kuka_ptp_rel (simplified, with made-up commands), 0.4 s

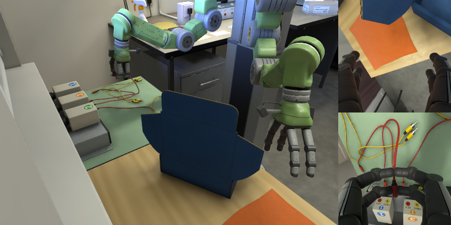R joints 0 -21 75 67 111 145 29, 496 -241 149, 15 -18 -97, 4 98 -17, 0, tips 18 -7 130, 18 6 131, -18 10 129, -18 -10 129. L joints 50 -27 71 83 128 137 137, 350 519 172, 22 26 -94, -48 -81 -34, 126, tips 18 74 147, 18 -74 147, -18 -74 147, -18 74 147. Torso joints 671. Base. Camera 838 743 619, -44 -71 -55, -84 54 -2

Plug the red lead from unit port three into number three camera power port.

R: PTP_REL {A1 -2.38, A2 28.93, A3 -21.02, A4 -19.47, A5 5.49, A6 -5.58, A7 7.25}
L: PTP_REL {A1 0.22, A2 -0.28, A3 0.12, A4 0.26, A5 0.10, A6 0.06, A7 -0.18}
